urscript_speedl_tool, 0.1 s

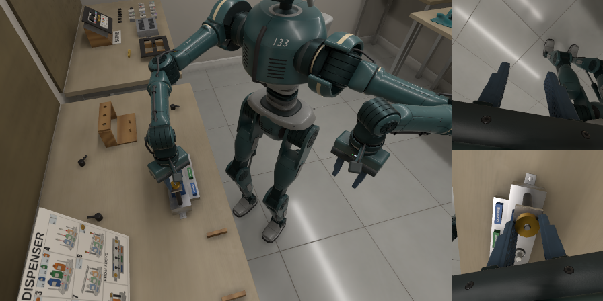R -178 706 497, 0 100 1, -76 0 -65, 29. L 303 576 419, 0 100 1, -71 0 71, 46. Base. Camera 1687, -1 74 67, 100 2 0

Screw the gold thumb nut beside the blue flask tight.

speedl(in_tool([0.004, 0.001, 0.000, 0.00, -0.01, 2.11]), a=5) # right
rq_move(196) # right
speedl(in_tool([0.000, 0.000, 0.000, 0.00, 0.00, 0.00]), a=5) # left
rq_move(149) # left
set_base([0.000, 0.000, 0.00])
